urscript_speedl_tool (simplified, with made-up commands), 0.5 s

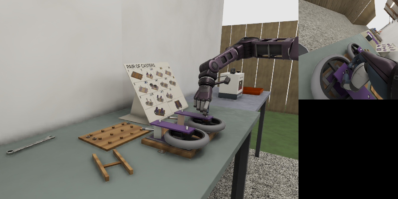R 224 227 782, 0 100 0, -41 0 -91, 11, tips 15 23 90, 14 56 92, 5 37 62, -8 34 56, -18 33 50. Base. Camera 307, 0 21 98, 100 -1 0

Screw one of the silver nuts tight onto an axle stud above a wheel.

speedl(in_tool([0.004, 0.003, 0.001, 0.01, 0.00, -1.98]), a=5)
rq_move(220)
set_thumb([0.000, 0.000, 0.000])
set_index([0.000, 0.000, 0.000])
set_middle([0.000, 0.000, 0.000])
set_ring([0.000, 0.000, 0.000])
set_little([0.000, 0.000, 0.000])
set_base([0.000, 0.000, 0.000])
